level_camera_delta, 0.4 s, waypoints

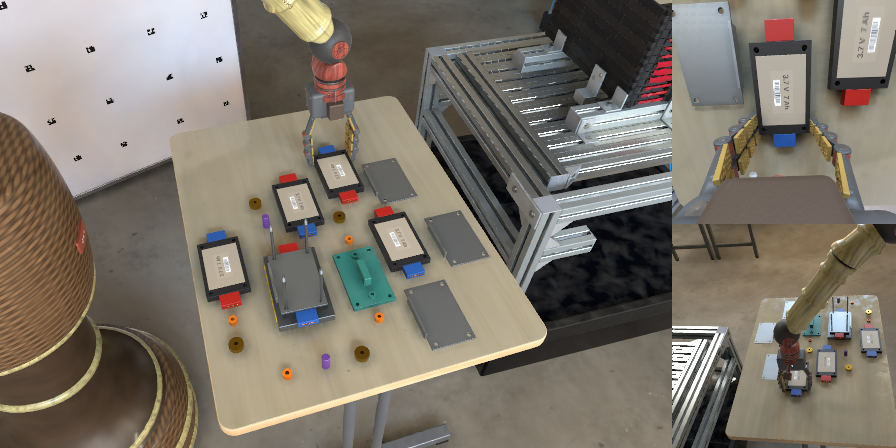R -5 816 952, 1 100 0, -95 1 -30, 79. Camera 1538, 1 74 67, 100 -1 0

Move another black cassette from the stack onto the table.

R499503500499500500512
